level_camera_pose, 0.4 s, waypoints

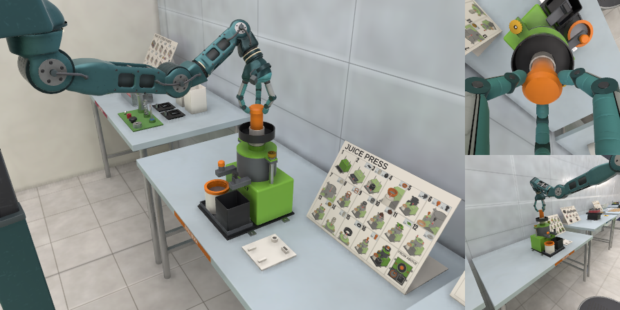R 68 467 1220, 0 100 -1, -78 1 63, 47, tips 0 -32 152, 27 16 152, -28 16 152. Base. Camera 860, -1 46 89, 100 2 0
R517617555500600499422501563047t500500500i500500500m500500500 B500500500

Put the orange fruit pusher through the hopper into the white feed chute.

R517626555500600499422501563032t500520492i476489489m524485489
